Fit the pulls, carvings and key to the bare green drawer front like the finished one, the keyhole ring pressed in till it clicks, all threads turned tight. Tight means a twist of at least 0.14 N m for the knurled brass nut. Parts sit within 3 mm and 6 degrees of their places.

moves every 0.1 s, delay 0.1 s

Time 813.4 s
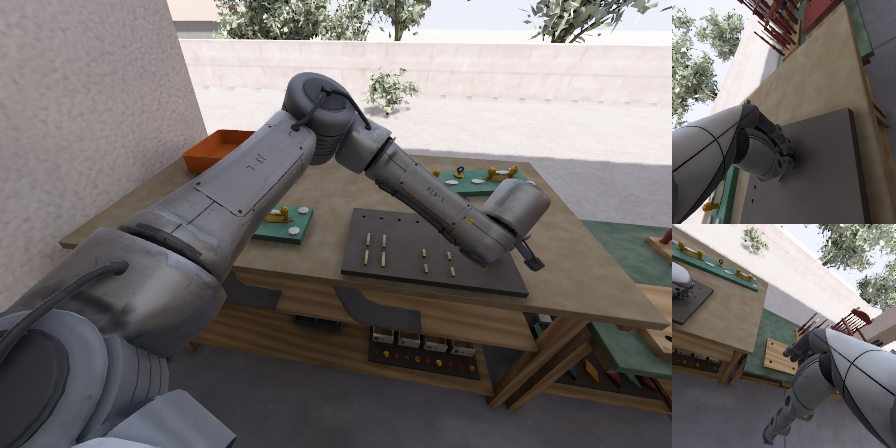C539 R652554270500600500549500587103t509490633i525612635m507613635r489613631e609484166 L587609361485594530411500455000t517457634i526441635m507443636r489454561e489530352 E529539

Lt501489496
Lt501489496
Lt501489496
L499498499t501490497
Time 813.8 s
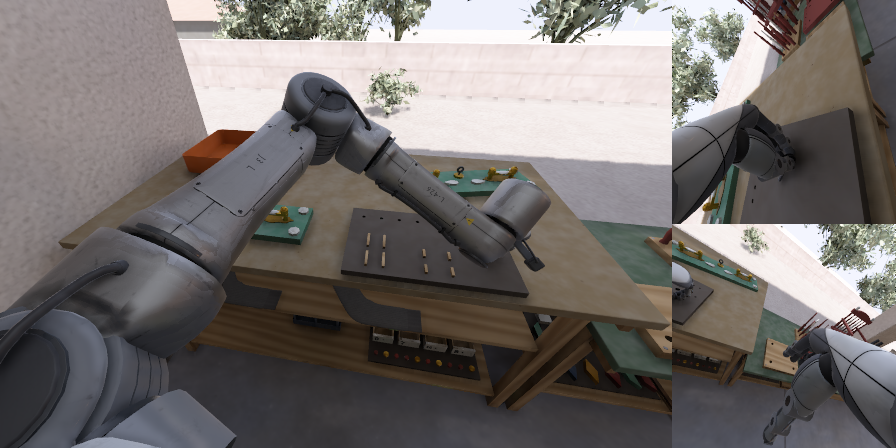C539 R652554270500600500549500587103t509490633i525612635m507613635r489613631e609484166 L587609361485594530411500455000t517457634i526441635m507443636r489454560e489530352 E529539

L498494499t501490497
L498489500498500498500t501490497
L498486502494501496500t501489496
L497487505489502493500t500493498i499503499m499505498
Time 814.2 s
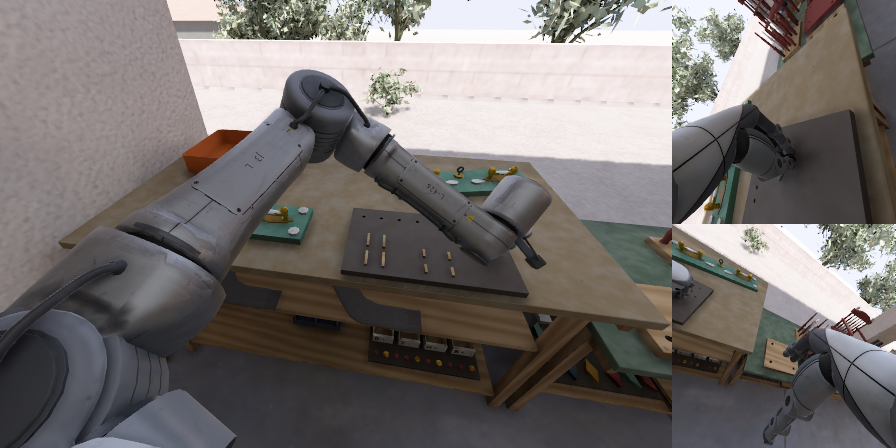C539 R651554270500600500549500587103t509490633i525612635m507613635r489613631e608484166 L587606361486595528411501455000t517457634i526441635m507443636r489454560e486529352 E529539

L497489508486502491500t500493498
L497492509485502490500t501492497
L497494510485502489500t501492497
L497494510484502489500t500492498e479508507
